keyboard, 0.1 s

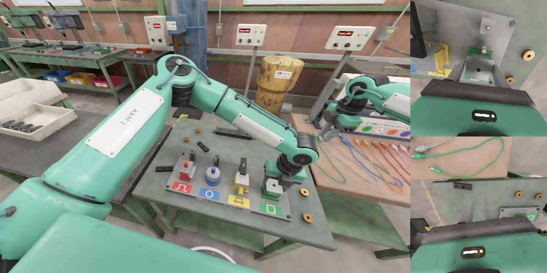R 490 386 409, -1 100 0, -10 0 -99, 25. L 255 487 245, -1 100 -1, 97 0 -25, 66. Base. Camera 558, 0 69 73, 100 0 0

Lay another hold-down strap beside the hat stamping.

L> r3
